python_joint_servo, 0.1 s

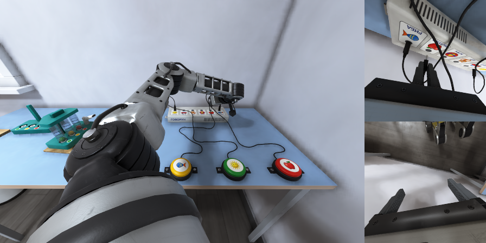R joints -10 124 33 108 -51 97 -146, 342 -317 262, 0 0 -100, 0 100 0, 110. L joints 108 58 -124 75 -129 83 -74, 520 587 95, 13 79 -60, -99 14 -3, 11. Torso joints 238. Base. Head 64 33. Camera 79 80 392, 37 75 -54, 90 -44 0
right.servo_j([-0.169, 2.171, 0.583, 1.885, -0.890, 1.691, -2.552])
right.gripper.move(0.110)
left.servo_j([1.878, 1.014, -2.160, 1.317, -2.254, 1.454, -1.284])
left.gripper.move(0.011)
torso.move(0.238)
base.move(0.000, 0.000, 0.000)
head.move(1.118, 0.576)

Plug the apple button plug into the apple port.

left.servo_j([1.868, 1.014, -2.178, 1.333, -2.291, 1.446, -1.286])
left.gripper.move(0.000)
head.move(1.116, 0.575)
